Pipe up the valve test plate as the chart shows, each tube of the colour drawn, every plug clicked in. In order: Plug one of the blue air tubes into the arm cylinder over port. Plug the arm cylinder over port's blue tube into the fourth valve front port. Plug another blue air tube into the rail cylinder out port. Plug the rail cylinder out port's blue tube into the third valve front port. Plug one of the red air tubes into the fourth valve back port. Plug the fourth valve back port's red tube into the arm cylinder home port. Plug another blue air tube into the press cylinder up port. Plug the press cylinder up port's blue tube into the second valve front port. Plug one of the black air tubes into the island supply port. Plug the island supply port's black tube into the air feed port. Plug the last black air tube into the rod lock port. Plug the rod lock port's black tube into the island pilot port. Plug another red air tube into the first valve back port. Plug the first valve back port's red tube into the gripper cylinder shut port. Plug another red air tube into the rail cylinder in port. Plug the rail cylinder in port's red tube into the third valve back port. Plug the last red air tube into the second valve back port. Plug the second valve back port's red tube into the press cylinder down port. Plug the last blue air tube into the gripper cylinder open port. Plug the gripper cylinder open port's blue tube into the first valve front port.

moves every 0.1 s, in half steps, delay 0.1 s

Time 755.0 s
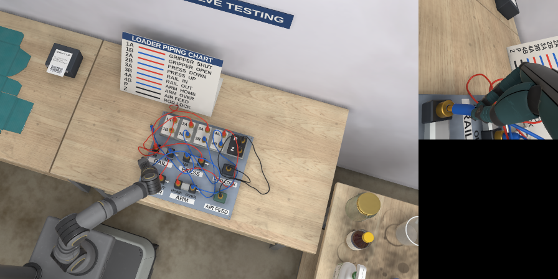C573 R450967357514599508453500588000t515531606i514543606m505537556e400893289

R489504487495500511500
R490506489496500509500
R494506492497500505500
hold
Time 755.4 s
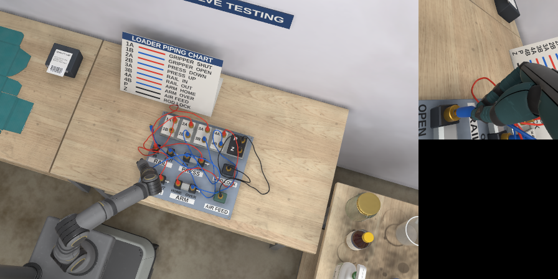C573 R449967355509599505453499588000t515531606i514543605m505537556e400893289

hold
hold
hold
hold
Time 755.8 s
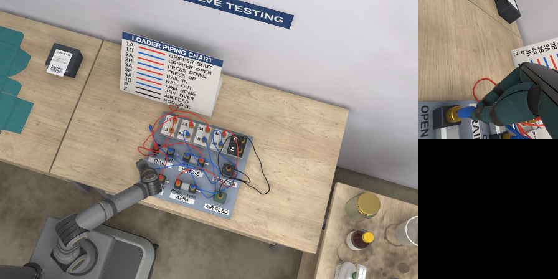C573 R448967355508600505453500588000t515531606i514543605m505537556e400893289

hold
hold
hold
hold
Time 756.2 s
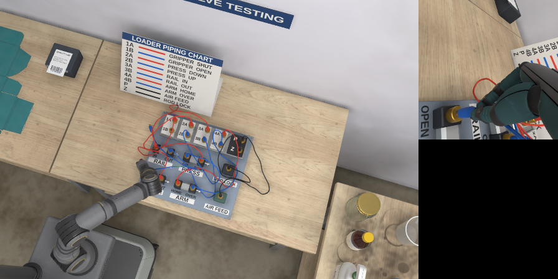C573 R448967355508600505453500588000t515531606i514543605m505537556e400893289

R497508503
R497510505
R494516507
R497520505
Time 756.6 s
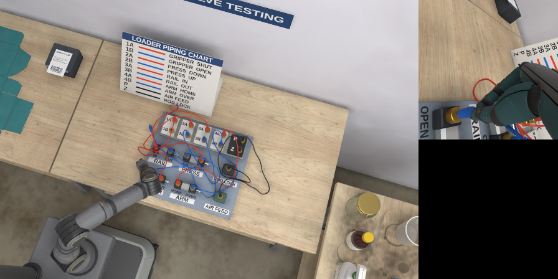C573 R448967355508600505453500588000t514531606i514543605m505537556e400893289

R498524501
R500526500
R500530500
R502532500
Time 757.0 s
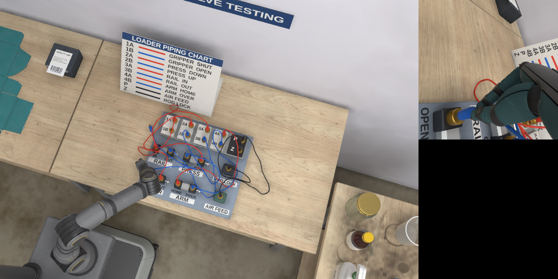C573 R447968355508600505453500588000t514531606i514543605m505537556e400893289

R502532500
hold
hold
hold
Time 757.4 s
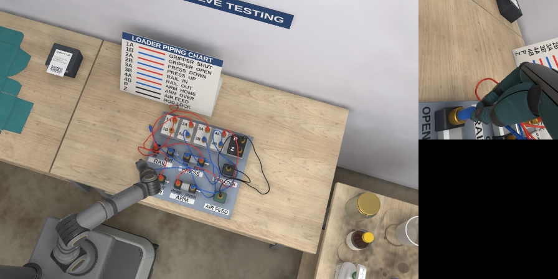C573 R447969355508600505453499588000t514530606i514542605m505537556e400893289

hold
hold
hold
hold
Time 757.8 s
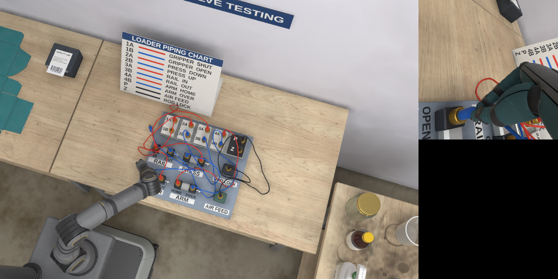C573 R447969355508600505453499588000t514530606i514542605m505537556e400893289

hold
hold
R501516502t499511497i501495498
R501508502t499505498i500501500m500500503
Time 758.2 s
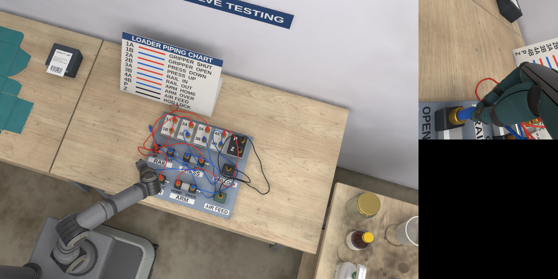C573 R447969355508600505453500588000t514530606i514542605m505537556e400893289

R501502502t499498498i499508500m500500505
R498494500t499496498i499511500m500500505
R485484492i498511499m500500504
R471466485t499497499
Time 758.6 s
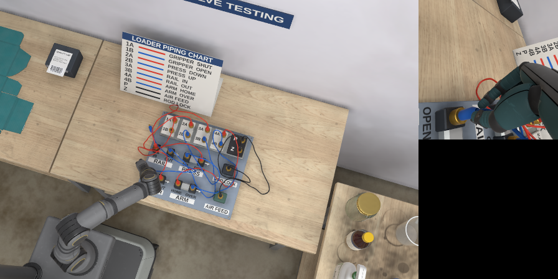C573 R447969355508600504453500588003t513527605i514549605m505537561e400894289

R463440481i499503500
R471414483500504502500t500500501i500500501
R488398491499520506500t500500501
R504396499498538510500
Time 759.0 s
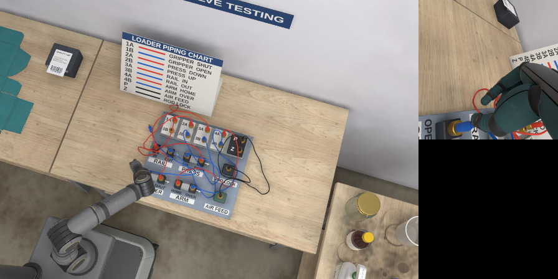C573 R442959353508600504454500589007t513525604i513553605m505537562e395891284

R515408506498556516500
R519424507498564518500
R521442507498564518500
R519456505496560516500
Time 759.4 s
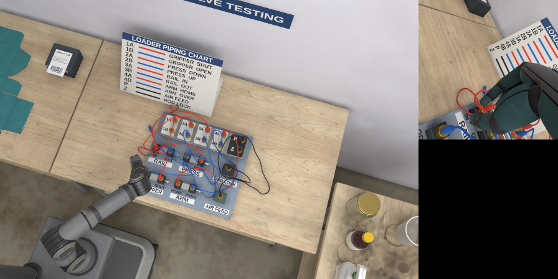C573 R444946353502600502477498597007t513525605i513553606m505537562e390890280

R516468504497550514500
R512478503498538510500
R507486504499524506500
hold
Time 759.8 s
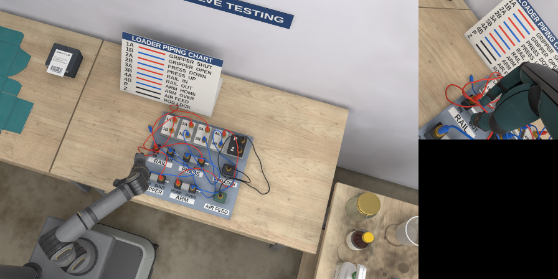C573 R446939353494600501509500600007t513525605i513553606m505537562e389889278

R501498502
hold
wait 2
R519508509500508500500
R541516518500520500500
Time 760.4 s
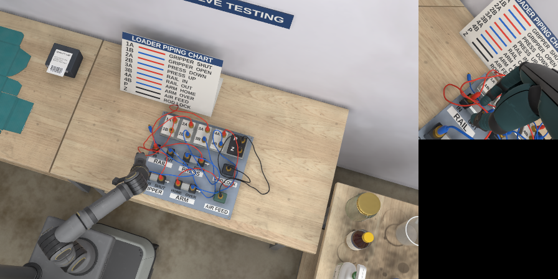C573 R446939354493600501512500599007t513525605i513553606m505537562e388889278

R567530530500532500500
R585540541500542500500
R598552546500546500500
R603562549500548500500
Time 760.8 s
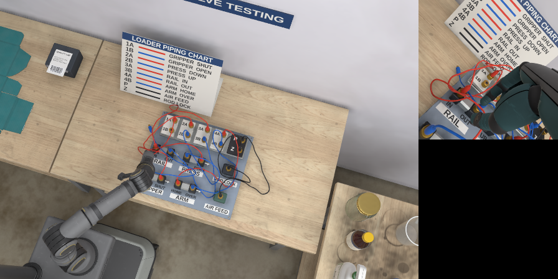C573 R454942357493600502526500597007t513525605i513553606m505537562e393890282

R598570544502544499500
R585574539502536499500
R563570527500524498500
R545558519500514498500
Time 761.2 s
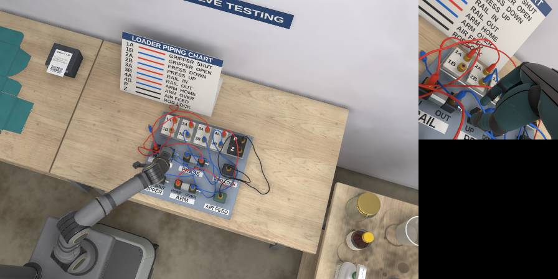C573 R470953365493600504548500588007t513526605i513553606m505537562e401895292

R524538510
R512520503
R504506501500502500500
hold
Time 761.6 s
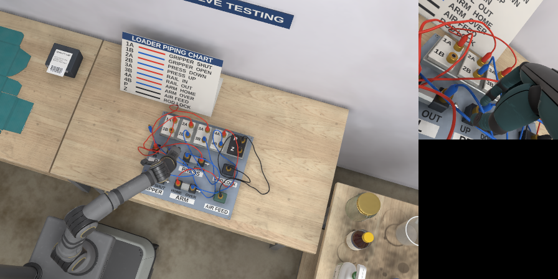C573 R476960367494600504554500584007t513526605i513553606m505537562e405897296

hold
R500500500
R500506500
R500518502
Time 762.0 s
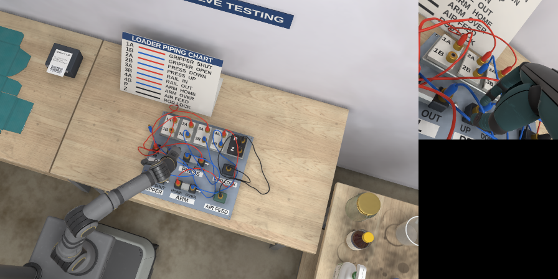C573 R476960367494600504554500584007t513526605i513553606m505537562e405898296

R501532502
R501546502
R501546502
R500538502
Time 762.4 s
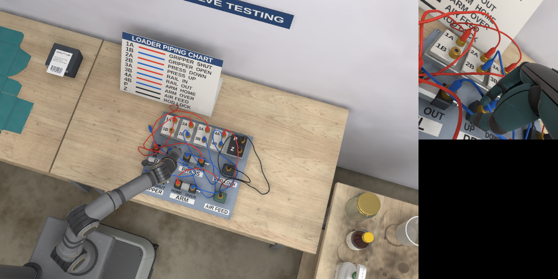C573 R476966367494600504554500584007t513526605i513553606m505537562e406898297

R500524500
R500512500
hold
hold
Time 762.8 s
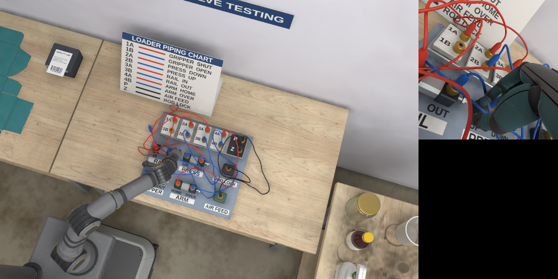C573 R476970367494600504554500584007t513526605i513553606m505537562e407899297

Rt500507500i501494500
hold
Ri501494500
Rt500507499i500494499
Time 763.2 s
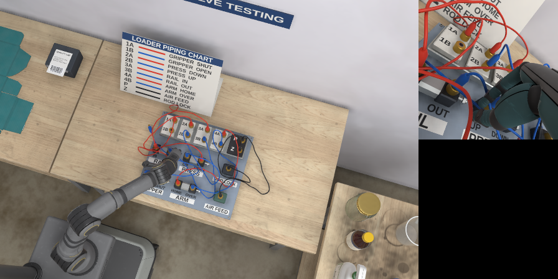C573 R476970367494600504554500584000t513531605i514548606m505537562e407899297

Rt500506499i500494499
Rt500506500i501495499
Rt500505500i501495499
Rt500506499
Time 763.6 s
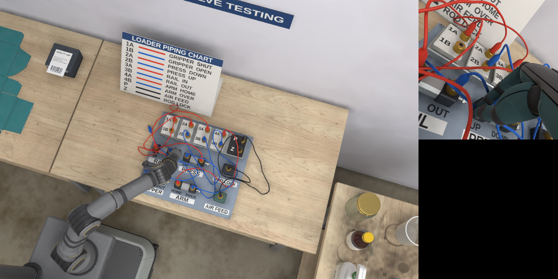C573 R476970367494600504554500584000t513535605i514544606m505537562e407899297

Ri500494499
Rt500508498i500495499
Rt501512496i501492497m500500498
Rt502513496i502491497m500500497
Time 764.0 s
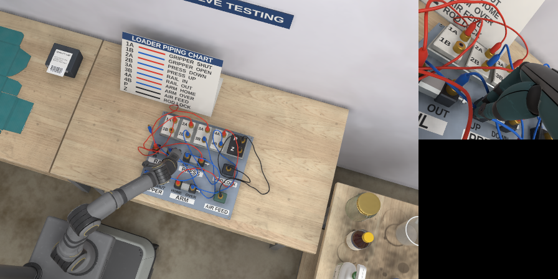C573 R476970367494600504554500584000t512536606i514544606m505537562e407899297

hold
Rt502511497m500500497
Rm500500497
hold
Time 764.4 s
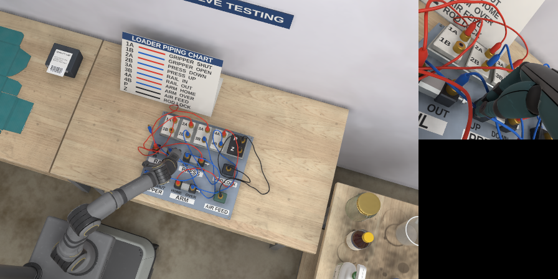C573 R476970367494600504554500584000t512537605i515544606m505537559e407899297

Rm500500497
hold
hold
Rm500500498
Rm500500498
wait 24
Rt501509497i500493497m500499500
Rt501501499i499499499m500499503
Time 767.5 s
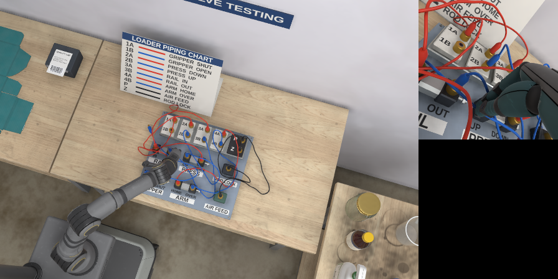C573 R476970367494600504554500584000t512537605i515544606m505538555e407899297

Rt501492499i498505499
Rt501490499i499507499m500499506
Ri499506500m500500503
hold
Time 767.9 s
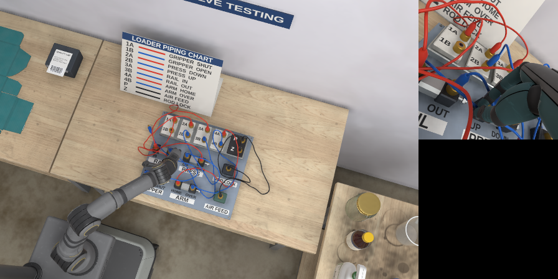C573 R476970367494600504554500584000t513532605i513547605m505537558e407899297

Rm500500502
Rm500500502
R500502500
R500508498
